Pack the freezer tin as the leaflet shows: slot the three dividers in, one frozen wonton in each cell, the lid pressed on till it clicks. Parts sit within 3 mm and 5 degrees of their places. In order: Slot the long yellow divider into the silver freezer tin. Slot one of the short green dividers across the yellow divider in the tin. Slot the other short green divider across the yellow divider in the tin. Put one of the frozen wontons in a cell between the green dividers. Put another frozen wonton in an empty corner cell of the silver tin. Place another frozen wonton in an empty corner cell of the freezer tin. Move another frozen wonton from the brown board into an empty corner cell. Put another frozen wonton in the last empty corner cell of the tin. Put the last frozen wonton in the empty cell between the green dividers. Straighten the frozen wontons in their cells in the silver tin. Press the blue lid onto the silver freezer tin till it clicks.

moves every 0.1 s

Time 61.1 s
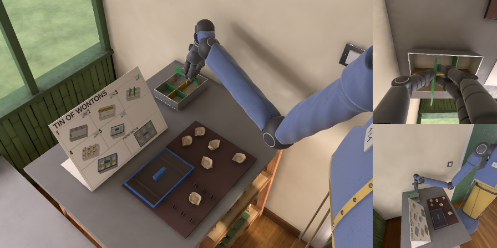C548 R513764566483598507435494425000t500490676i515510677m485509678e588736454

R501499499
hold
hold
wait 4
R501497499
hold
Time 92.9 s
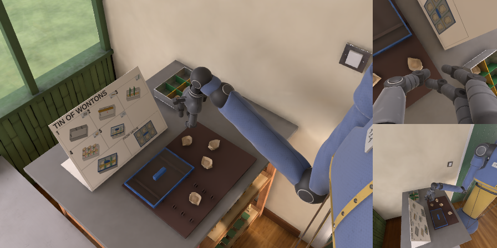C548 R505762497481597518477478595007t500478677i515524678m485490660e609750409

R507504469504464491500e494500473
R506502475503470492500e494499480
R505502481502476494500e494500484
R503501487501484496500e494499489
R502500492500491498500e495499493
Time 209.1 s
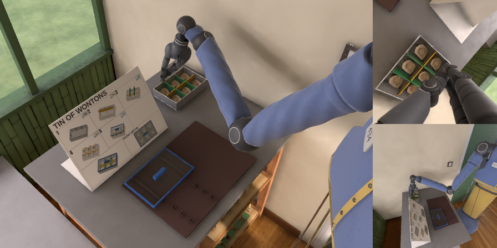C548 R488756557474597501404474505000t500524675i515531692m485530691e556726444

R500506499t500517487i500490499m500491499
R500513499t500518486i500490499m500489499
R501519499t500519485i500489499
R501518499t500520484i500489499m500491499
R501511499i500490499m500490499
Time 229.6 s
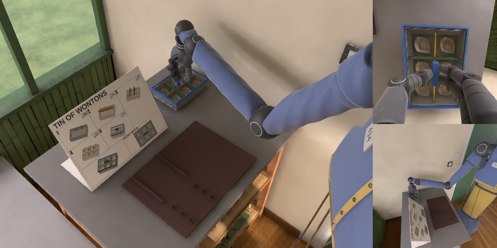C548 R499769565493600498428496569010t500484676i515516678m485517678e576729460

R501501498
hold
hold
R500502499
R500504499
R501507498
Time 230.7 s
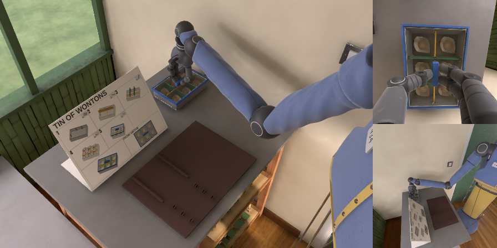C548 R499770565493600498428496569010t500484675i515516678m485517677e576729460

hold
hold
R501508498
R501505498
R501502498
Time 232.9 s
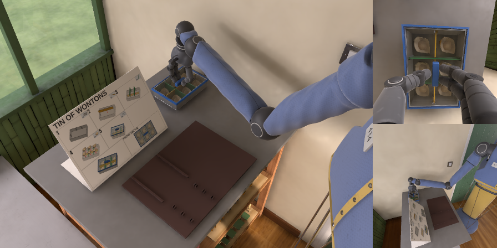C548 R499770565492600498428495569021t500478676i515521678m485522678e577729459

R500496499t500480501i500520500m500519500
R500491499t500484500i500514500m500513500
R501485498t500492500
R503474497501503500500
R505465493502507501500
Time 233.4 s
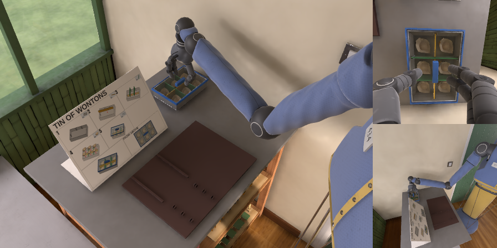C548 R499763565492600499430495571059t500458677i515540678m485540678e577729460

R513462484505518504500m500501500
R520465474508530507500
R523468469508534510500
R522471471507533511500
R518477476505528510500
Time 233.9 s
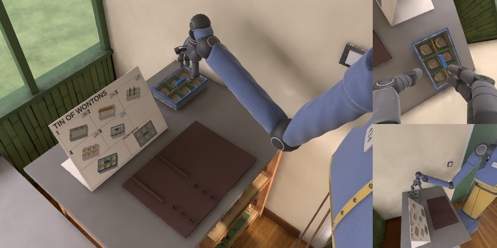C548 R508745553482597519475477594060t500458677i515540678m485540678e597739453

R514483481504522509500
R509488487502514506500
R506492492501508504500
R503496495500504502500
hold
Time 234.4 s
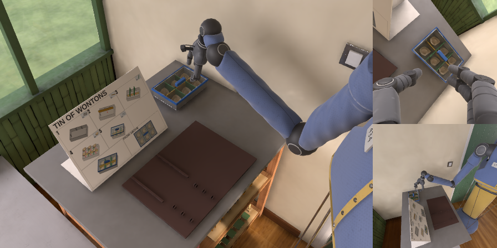C548 R512739547478593528501471596060t500458677i515540678m485540678e609741451

R501497499
hold
R501498499
hold
hold
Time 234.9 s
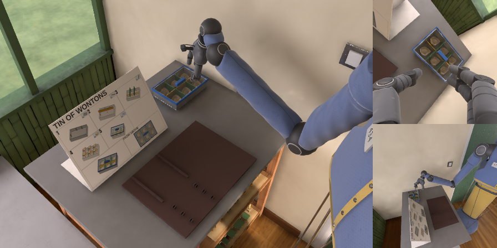C548 R512739547478594528501472596060t500458677i515540678m485540678e608741451

hold
hold
hold
hold
hold
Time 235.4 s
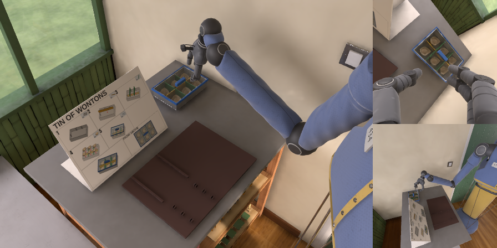C548 R512739547478594528501472596060t500458677i515540678m485540678e608741451

done
